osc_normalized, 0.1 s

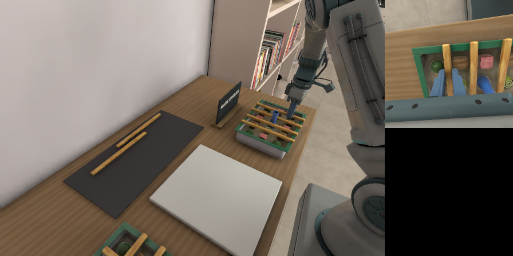R 279 -432 67, 0 0 -100, 9 100 0, 12. Base. Camera 278 387 537, 37 -70 -62, -87 -49 4

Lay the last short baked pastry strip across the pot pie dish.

[0.002, 0.001, -0.002, 0.000, 0.000, 0.000, 0.50, 0.000, 0.000, 0.000]
